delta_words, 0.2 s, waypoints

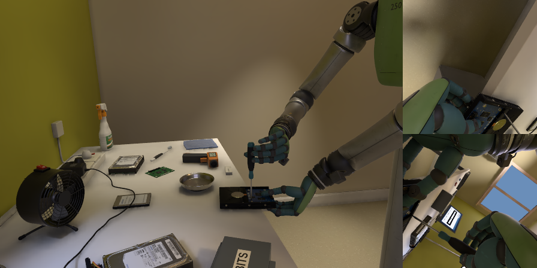R 125 230 679, -90 9 -42, 42 -1 -91, 13, tips 14 30 126, 21 58 124, 4 58 123, -12 66 122, -27 70 109. L 166 369 704, -96 6 29, -1 -98 18, 10, tips 16 -30 126, 23 -56 124, 4 -54 121, -12 -53 120, -28 -62 109. Camera 373, -1 24 97, 100 4 0

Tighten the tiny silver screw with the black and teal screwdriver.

R left 2 down 2 away 1 ccw 13 tipright 1 close 13t503529490i499488495m501489495r500500501l500500500 L down 1 tipaway 0 close 10t499478493i498511496m501505497r500500500l500499500
